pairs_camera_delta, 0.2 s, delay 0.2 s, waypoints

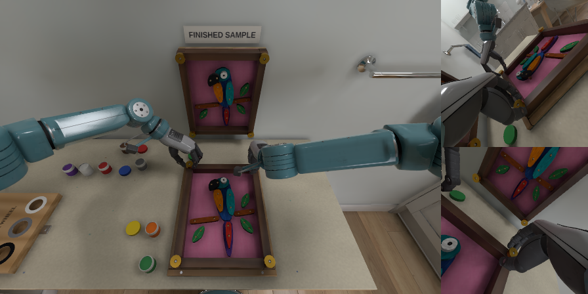R 110 59 603, -1 59 81, 3 -81 59, 27, tips 23 24 125, 24 63 126, 7 70 127. L -106 53 607, 9 67 74, -99 -2 14, 16, tips 21 -32 123, 25 -65 126, 5 -61 124. Base. Head 0 49. Camera 553, 0 -66 -75

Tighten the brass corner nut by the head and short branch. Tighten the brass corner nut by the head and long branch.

R: position x=+8 y=+1 z=+2 rotation rx=-0.1 ry=+1.3 rz=+0.3 grip=-19 thumb thumb_x=-7 thumb_y=+13 thumb_z=-3 index index_x=-1 index_y=-5 index_z=-1 middle middle_x=-1 middle_y=-5 middle_z=-2 | L: position x=-1 y=+2 z=-2 rotation rx=+0.0 ry=-9.9 rz=-10.6 grip=+8 thumb thumb_x=-2 thumb_y=+5 thumb_z=+0 index index_x=+0 index_y=-5 index_z=+0 middle middle_x=+0 middle_y=-7 middle_z=+0 | base forward=-1 left=+0 turn_left=+0.0 | head pan=-0.1 tilt=+0.0
